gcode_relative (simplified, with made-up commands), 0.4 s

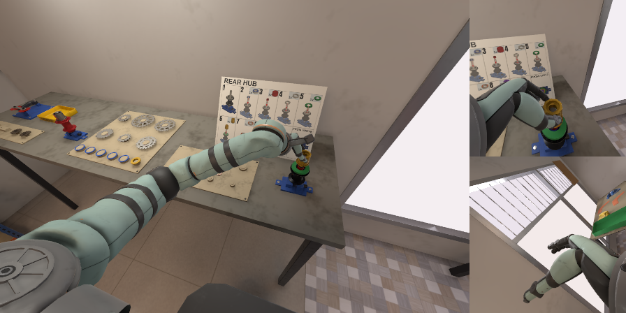R 346 -276 588, 96 27 9, 28 -96 -4, 81, tips 13 -10 103, 18 89 104, 3 90 105. L 542 -49 165, 10 -64 -76, -99 -15 1, 17, tips 12 -19 104, 13 -58 105, 5 -38 53. Base. Head 18 41. Camera 110 25 547, 67 24 -70, 31 -95 -2

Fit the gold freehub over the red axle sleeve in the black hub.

T2 G91 G1 X-0.3 Y-0.3 Z-17.7 A0.0 B0.0 C0.0 S1.7
